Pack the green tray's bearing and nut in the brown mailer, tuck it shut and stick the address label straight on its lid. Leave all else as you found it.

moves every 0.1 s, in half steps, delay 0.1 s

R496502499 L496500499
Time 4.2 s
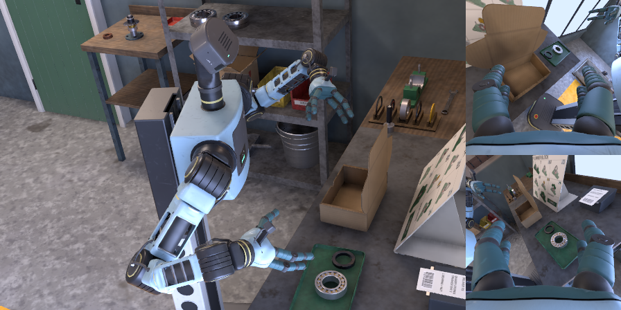C534 R501720487569538562549538422112t519434631i519566631m481566631r481434631e412743492 L546724626508547412411464472112t519566631i519434631m481434631r481566631e481743691

R497498497 L497496497
R497486497e503482490 L497484497e506482502
R497470497e502464492 L497468497e504466501
R497454497e504450493 L496452499e506450502
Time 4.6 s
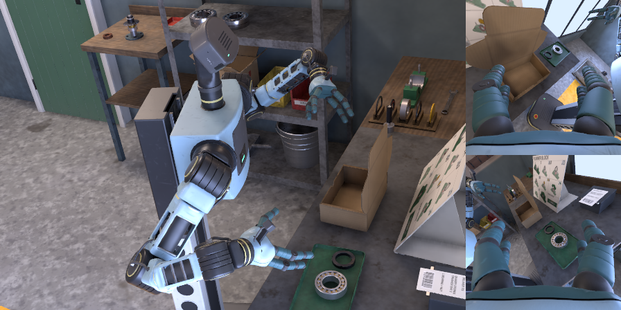C534 R501718487569538561549538421112t519434631i519566631m481566631r481434631e412742492 L546722626508547412411464472112t519566631i519434631m481434631r481566631e481742691

R497440497e506442487 L496438499e510442503
R497438497e506440487 L496436499e511440504
R497440497e504440487 L497438497e510440503
R497448497e503444490 L497446497e506444502
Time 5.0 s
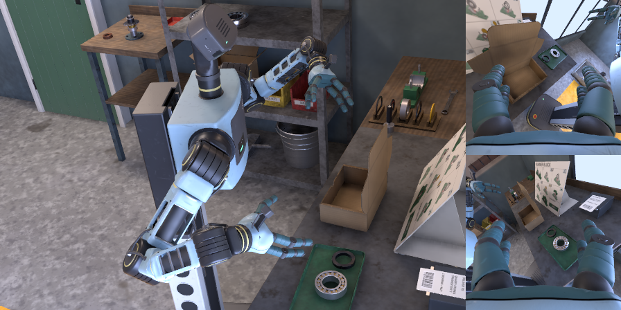C534 R501708487569538561549538421112t519434631i519566631m481566631r481434631e413734491 L546712626508547412411464472112t519566631i519434631m481434631r481566631e482733691

R497452497e502446492 L495450496e504446501
R496452499e502446492 L494450498e504446501
R496452499e502446492 L496450499e504446501
R497452497e504446493 L497450497e506446500
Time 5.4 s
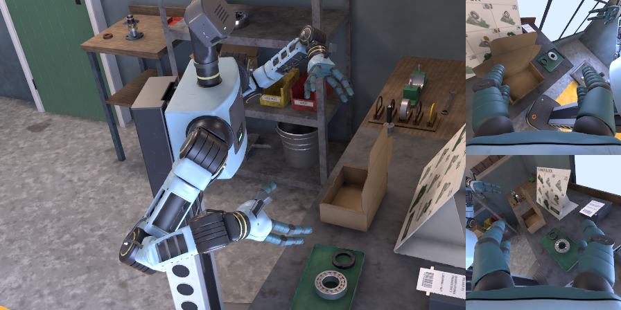C534 R501698487569538562549538422112t519434631i519566631m481566631r481434631e412722491 L546702626508547412411464472112t519566631i519434631m481434631r481566631e482722691

R497454497e504446495 L497454497e504446499
R497464497e501450498 L497462497e499452497
R497480497e501466498
hold
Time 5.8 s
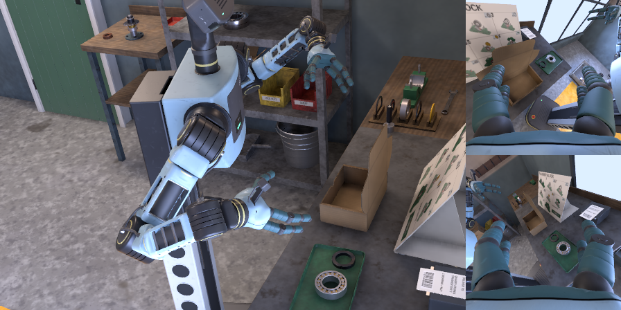C534 R501691487569538561549538422112t519434631i519566631m481566631r481434631e412714492 L546695626508546412411464473112t519566631i519434631m481434631r481566631e481714691

hold
hold
hold
B498505496
B495516488
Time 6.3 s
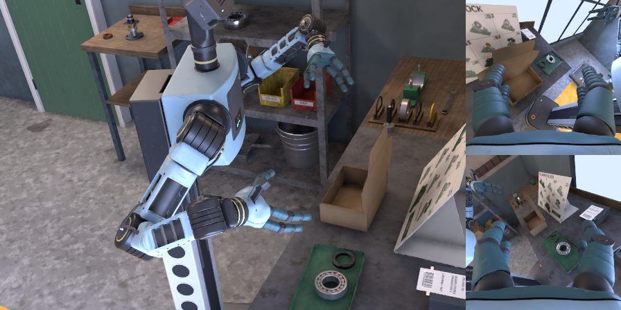C534 R501691487569538561549538421112t519434631i519566631m481566631r481434631e412714492 L546695626508547412411464473112t519566631i519434631m481434631r481566631e481714691

B492528479
B489539471
B486548465
B484555460
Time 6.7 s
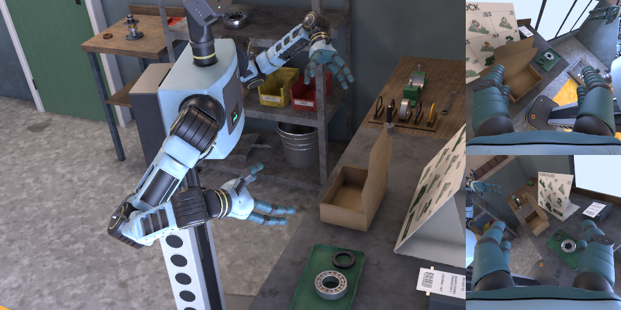C534 R492691497573538557544538418112t519434631i519566631m481566631r481434631e406714506 L547695633502547412409464479112t519566631i519434631m481434631r481566631e485714699

B484559456
B484560455
B484558456
B485555459
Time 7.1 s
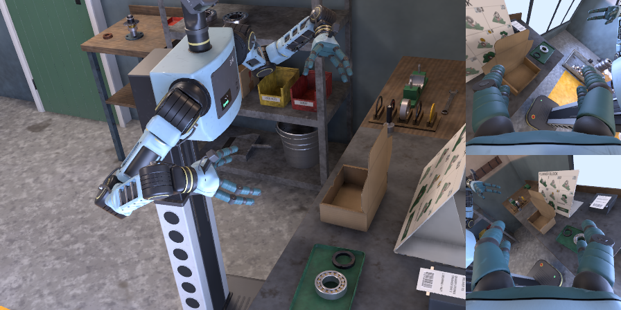C534 R474691520581537545531538413112t519434631i519566631m481566631r481434631e391714544 L549694646489547412407464492112t519566631i519434631m481434631r481566631e502714724

B487550463
B489541469
B491530477
B494519486
